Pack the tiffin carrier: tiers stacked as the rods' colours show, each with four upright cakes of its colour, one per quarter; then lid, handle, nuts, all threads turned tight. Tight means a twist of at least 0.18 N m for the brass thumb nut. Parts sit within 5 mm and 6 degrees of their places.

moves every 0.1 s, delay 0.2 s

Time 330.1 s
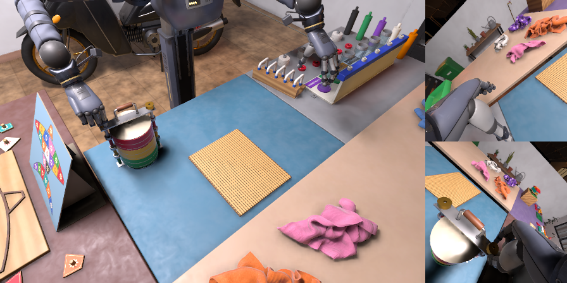C549 R415648398499600500568501426016t515524624i515567625m507545569r490542562l478541555e357580480 L586631439500600500445500583096t515512623i521394624m504394625r487393622l472396602e598612531

Rt485507500i515493500
Rt490509500i510492500
Rt499510500i502491499
Rt508513499i494487497
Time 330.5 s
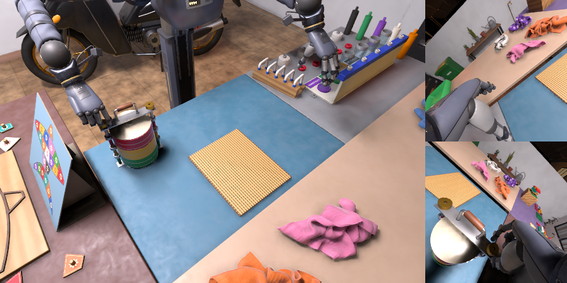C549 R415648398499600500568501426015t502526624i528566625m507545569r490542562l478541555e357580480 L586631439500600500445500583096t515512623i521394624m504394625r487393622l472396602e598612531

Rt511514498i491486495
Rt513509499i493490496
hold
R500500500i494490496
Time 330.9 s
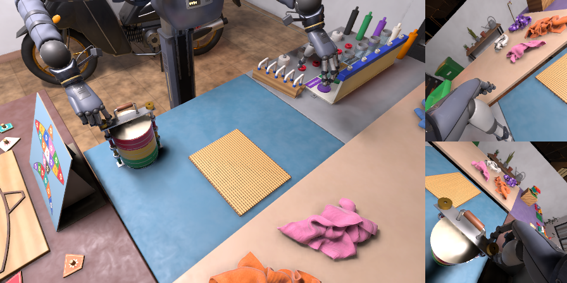C549 R415648398499600501568501426003t501534624i530558624m507545569r490542562l478541555e357580480 L586631439500600500445500583096t515512623i521394624m504394625r487393622l472396602e598612531

Rt513510497i493489495
Rt513511496i492489495
Rt513513496
Rt512514495i494488495
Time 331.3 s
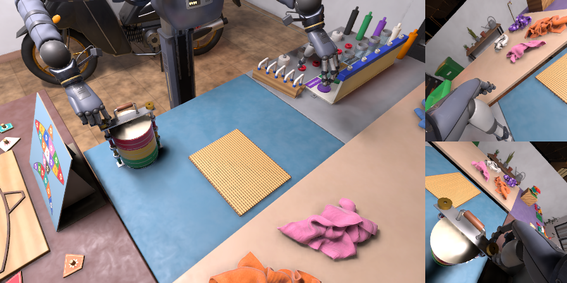C549 R415648398499600500568501426007t504531625i526561625m507545569r490542562l478541555e357580480 L586631439500600500445500583096t515512623i521394624m504394625r487393622l472396602e598612531

Rt511516495
Rt510517495i497486495
Rt503499500i498502500
Rt501496500i499505500
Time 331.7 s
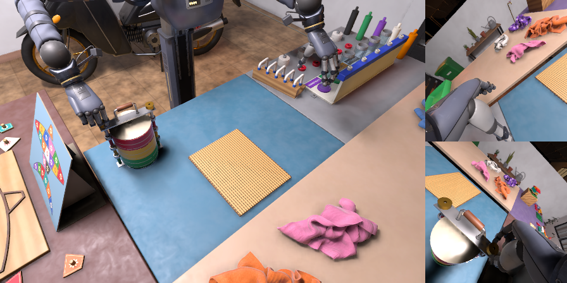C549 R415648397499600500568501426013t512527624i517564625m507545569r490542562l478541555e357580480 L586631439500600500445500583096t515512623i521394624m504394625r487393622l472396602e598612531

Rt499496499i500505500
Rt495498500i505503500
Rt489501500i511499500
Rt485506500i515495500
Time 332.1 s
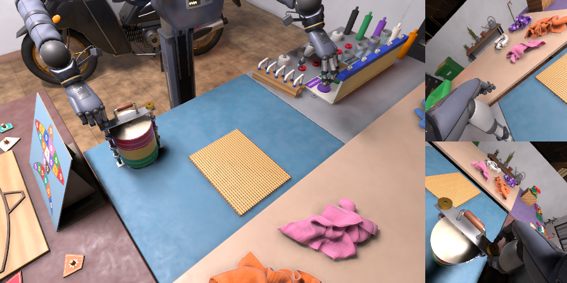C549 R415648398499600500568501426018t515524624i515569625m507545569r490542562l478541555e357580480 L586631439500600500445500583096t515512623i521394624m504394625r487393622l472396602e598612531

Rt487508500i513492500
Rt495509500i505491500
Rt505512499i497488498
Rt511515498i492486495
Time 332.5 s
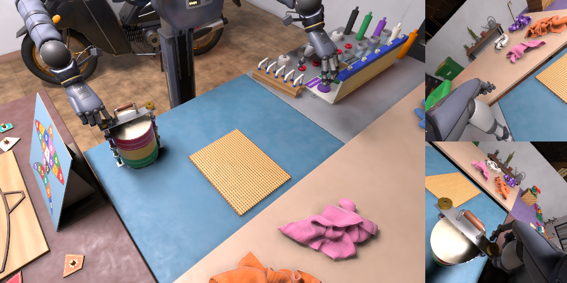C549 R415648398499600500568501426013t500527624i531565625m507545569r490542562l478541555e357580480 L586631439500600500445500583096t515512623i521394624m504394625r487393622l472396602e598612531

Rt513509499i493489496
Ri493490496
Rt512509499i493490496
Rt512510498i493490496
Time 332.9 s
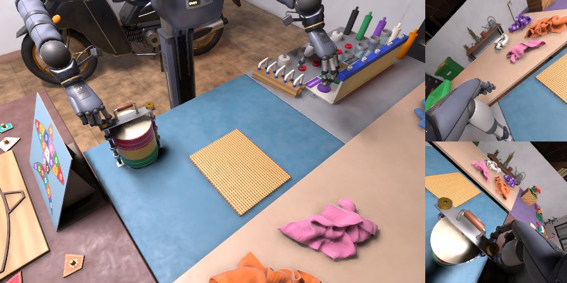C549 R415648398499600501568501426003t501534624i530558624m507545569r490542562l478541555e357580480 L586631439500600500445500583096t515512623i521394624m504394625r487393622l472396602e598612531

Rt513511497i493489495
Rt513512496i493489495
Rt513514495i494488494
Rt512515495i495487495
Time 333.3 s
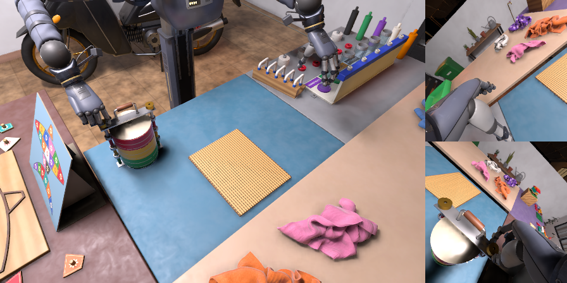C549 R415648398499600500568501426008t505530625i525562625m507545569r490542562l478541555e357580479 L586631439500600500445500583096t515512623i521394624m504394625r487393622l472396602e598612531

Ri497486495
Rt504500500i497501500
Rt501497499i498504500
Rt500496499i499505500
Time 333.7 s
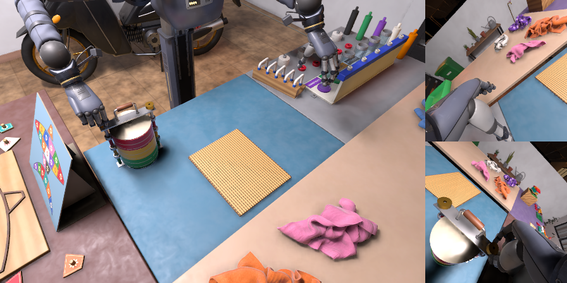C549 R415648397499600500568501426013t514527625i517564625m507545569r490542562l478541555e357580479 L586631439500600500445500583096t515512623i521394624m504394625r487393622l472396602e598612531

Rt498497500i503504500
R500500500t492500500i509501500
Rt486504500i514496500
Rt485508500i514493500
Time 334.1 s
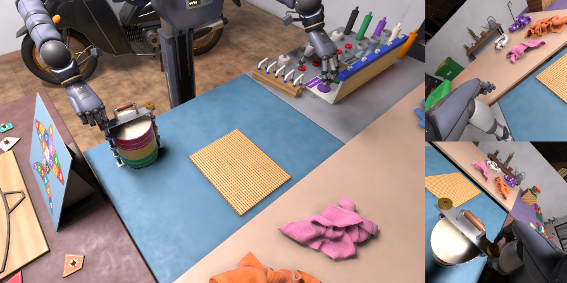C549 R415648398499600500568501426019t514523624i516569625m507545569r490542562l478541555e357580480 L586631439500600500445500583096t515512623i521394624m504394625r487393622l472396602e598612531

Rt491509500i508492500
Rt501511500i500490499
Rt509514499i493486497
Rt512514498i492486495
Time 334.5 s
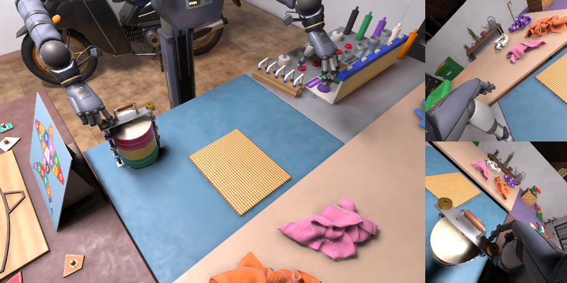C549 R415648398499600500568501426010t498529624i532563625m507545569r490542562l478541555e357580479 L586631439500600500445500583096t515512623i521394624m504394625r487393622l472396602e598612531

Rt513509499i494490496
Ri494490496
Rt513509498i493490495
Rt513510497i492490495
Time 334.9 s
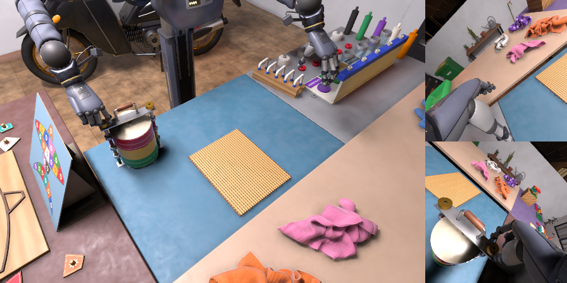C549 R415648398499600500568501426003t501534624i529559625m507545569r490542562l478541555e357580479 L586631439500600500445500583096t515512623i521394624m504394625r487393622l472396602e598612531

Rt514511496
Rt513513496i493488495
Rt512515495
Rt511516495i495487495
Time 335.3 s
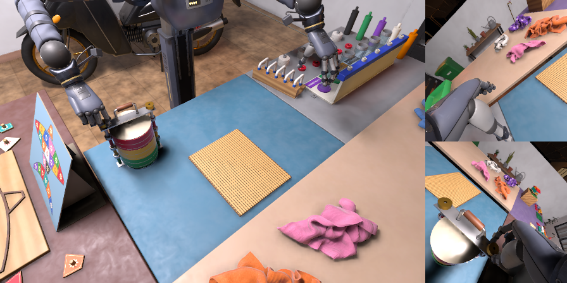C549 R415648398499600500568501426010t506529625i524562625m507545569r490542562l478541555e357580479 L586631439500600500445500583096t515512623i521394624m504394625r487393622l472396602e598612531

hold
Rt503499500i498503500
Rt500496499i500506500
Rt499496500i501505500
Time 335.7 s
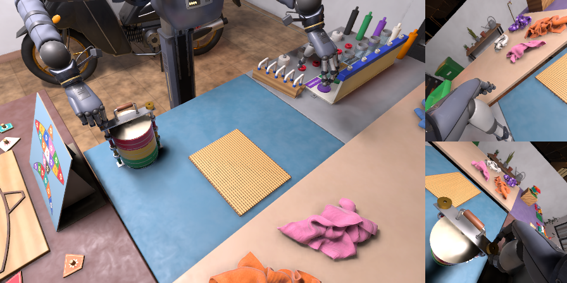C549 R415648397499600500568501426013t515527625i515564624m507545569r490542562l478541555e357580479 L586631439500600500445500583096t515512623i521394624m504394625r487393622l472396602e598612531

Rt494498500i506502500
Rt488502500i512498500
Rt485507500i515494500
Rt488509500i511492500
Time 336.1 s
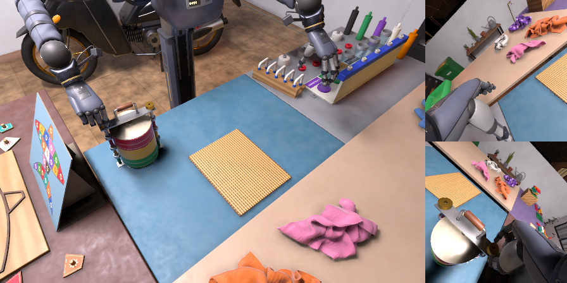C549 R415648398499600500568501426019t513523624i517570625m507545569r490542562l478541555e357580479 L586631439500600500445500583096t515512623i521394624m504394625r487393622l472396602e598612531

Rt497510500i503491499
Rt506513499i495488497
Rt512514498i492486496
Rt513509499i493489497
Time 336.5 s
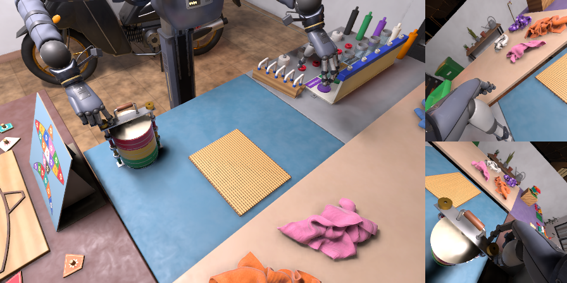C549 R415648398499600500568501426007t498531625i532561625m507545569r490542562l478541555e357580479 L586631439500600500445500583096t515512623i521394624m504394625r487393622l472396602e598612531

Rt513508499i494490497
Ri494490496
Rt513510497i494489495
Ri493489495
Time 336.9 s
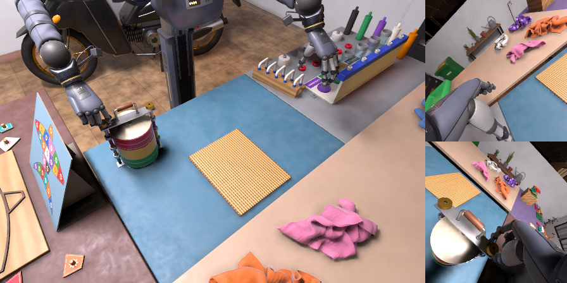C549 R415648398499600500568501426005t502532625i528560625m507545569r490542562l478541555e357580479 L586631439500600500445500583096t515512623i521394624m504394625r487393622l472396602e598612531

Rt513513496i493489495
Rt513514496i494488495
Rt512516495i495487495
hold
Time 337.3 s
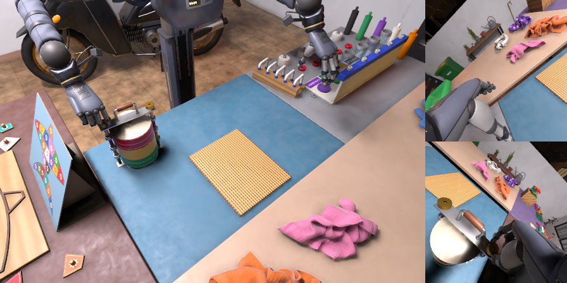C549 R415648397499600500568501426011t507528625i523563625m507545569r490542562l478541555e357580479 L586631439500600500445500583096t515512623i521394624m504394625r487393622l472396602e598612531

Rt504500499i497502500
Rt501497499i499505500
Rt501496499i500506500
Rt497497500i504503500
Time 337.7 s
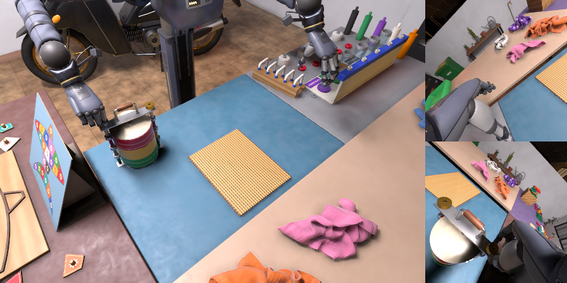C549 R415648397499600500568501426013t515526625i515565625m507545569r490542562l478541555e357580480 L586631439500600500445500583096t515512623i521394624m504394625r487393622l472396602e598612531

R500500500t490500500i509500500
Rt485505500i514495500
Rt486508500i514493500
Rt493509500i507492499
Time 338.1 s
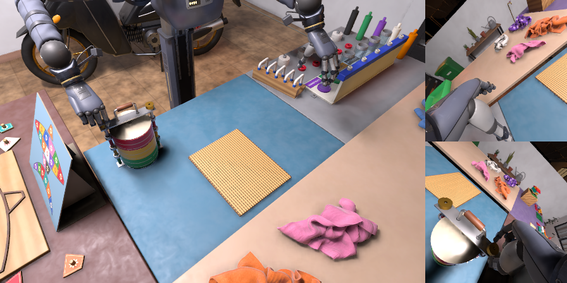C549 R415648398499600500568501426020t511522624i520569625m507545569r490542562l478541555e357580479 L586631439500600500445500583096t515512623i521394624m504394625r487393622l472396602e598612531

Rt503512500i498489498
Rt510515499i492486496
Rt511514498i492486496
Rt513509499i494490497
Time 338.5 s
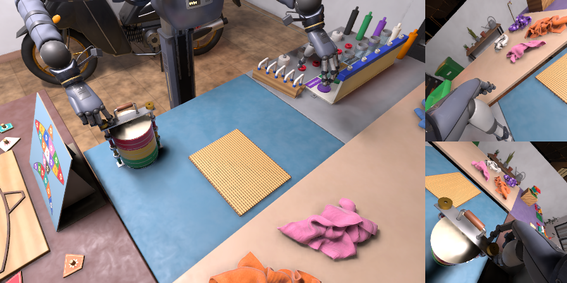C549 R415648398499600500568501426005t499533624i531560624m507545569r490542562l478541555e357580479 L586631439500600500445500583096t515512623i521394624m504394625r487393622l472396602e598612531

Ri494490496
Rt513509498i493490495
Rt513510497i493489495
Rt513512496i493489495
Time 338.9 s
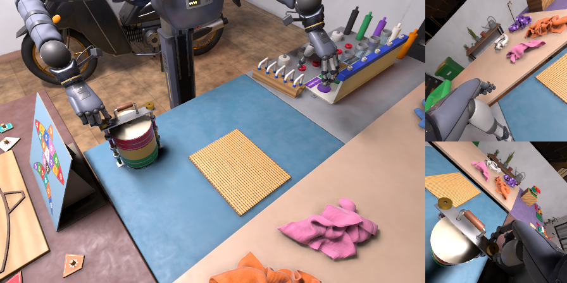C549 R415648398499600500568501426005t502532625i528560625m507545569r490542562l478541555e357580480 L586631439500600500445500583096t515512623i521394624m504394625r487393622l472396602e598612531

Rt513513495i494488495
Rt513515495i495488495
Ri496487495
Rt509517495
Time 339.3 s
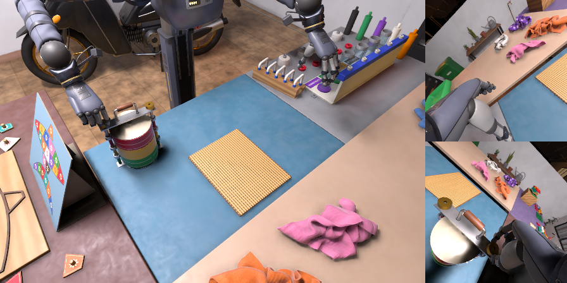C549 R415648398499600500568501426011t509528625i521563625m507545569r490542562l478541555e357580479 L586631439500600500445500583096t515512623i521394624m504394625r487393622l472396602e598612531

Rt501498499i498503500
Rt500495499i500506500
Rt498496500i502505500
Rt492499500i507502500
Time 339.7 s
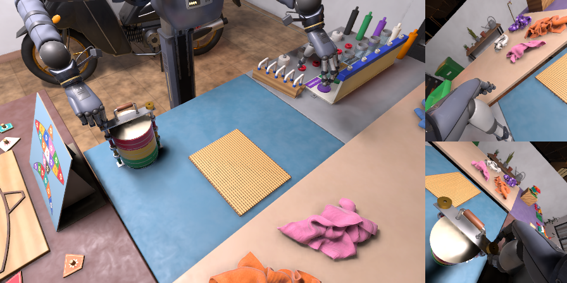C549 R415648397499600500567501426014t516526624i515565624m507545569r490542562l478541555e357580480 L586631439500600500445500583096t515512623i521394624m504394625r487393622l472396602e598612531

Rt487503500i513497500
Rt485507500i515493500
Rt490509500i510492500
Rt498511500i501490499
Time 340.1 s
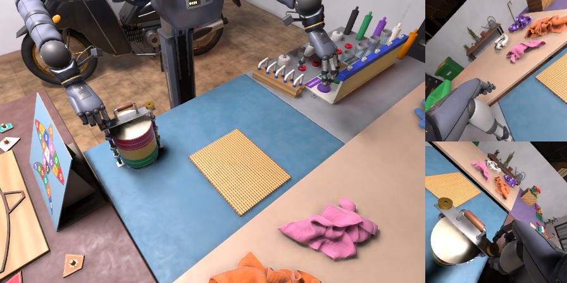C549 R415648398499600500568501426018t508523624i523569625m507545569r490542562l478541555e357580479 L586631439500600500445500583096t515512623i521394624m504394625r487393622l472396602e598612531

Rt508514499i494487497
Rt512514498i492486495
Rt513509499i493490496
hold
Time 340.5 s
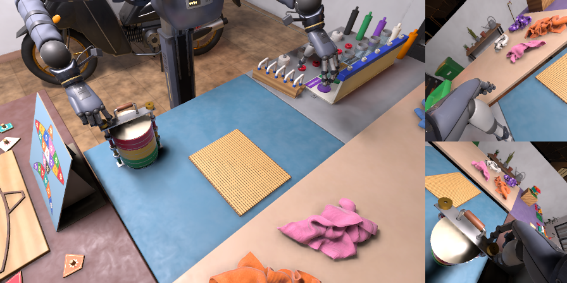C549 R415648398499600500568501426003t500534624i530558624m507545569r490542562l478541555e357580479 L586631439500600500445500583096t515512623i521394624m504394625r487393622l472396602e598612531

Rt513509499i493490496
Rt513510497
Rt513511496i493489495
Rt513513496i493489495
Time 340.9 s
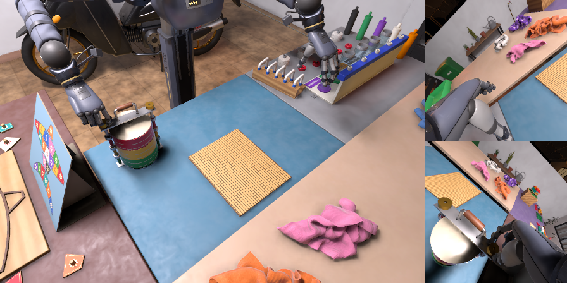C549 R415648398499600500568501426006t503532625i527560625m507545569r490542562l478541555e357580479 L586631439500600500445500583096t515512623i521394624m504394625r487393622l472396602e598612531

Rt513514496i494488495
Rt512516495i496487495
hold
Rt503499499i498502500
